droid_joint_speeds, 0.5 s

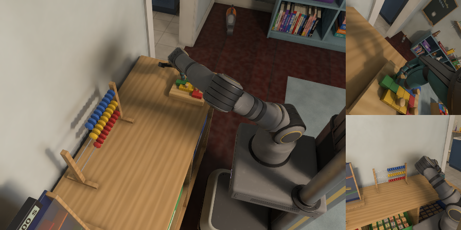R joints -24 52 -66 98 17 44 62, 440 -277 65, -2 3 -100, -16 -99 -2, 5, tips 13 30 104, 20 47 105, 5 48 105. Torso joints 455. Base. Camera 280 563 897, 15 -59 -79, -97 -25 0

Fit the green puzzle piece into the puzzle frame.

[0.01, 0.01, 0.01, 0.00, 0.00, -0.01, 0.00, 0.92, -0.001, -0.013, 0.005, 0.002, 0.008, 0.001, 0.001, 0.012, 0.006, 0.000, 0.000, 0.000, 0.000]
